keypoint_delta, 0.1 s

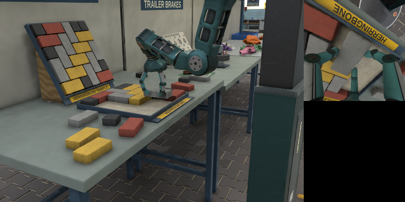R 10 340 1253, 0 100 0, -49 0 -87, 65, tips 0 -51 152, 31 18 151, -30 18 150. Base. Camera 414, -1 29 96, 100 2 0

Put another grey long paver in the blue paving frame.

R500508498492499491508501518t500533491i490478493m509478494
